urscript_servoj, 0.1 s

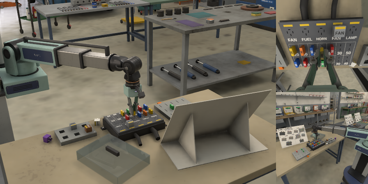R joints 60 92 134 134 0 -92 32, 417 -627 92, 0 0 -100, -100 2 0, 8. Torso joints 601. Base. Camera -210 -1816 812, 44 79 -42, 87 -49 -2
servoj([1.0401, 1.6094, 0.134, 0.134, -0.0015, -1.6121, 0.5502])
rq_move(235)
set_torso([0.601])
set_base([0.000, 0.000, 0.0000])

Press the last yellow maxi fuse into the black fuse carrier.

servoj([1.0398, 1.6083, 0.134, 0.134, -0.0016, -1.6108, 0.5507])
rq_move(255)
set_base([0.000, 0.000, 0.0003])
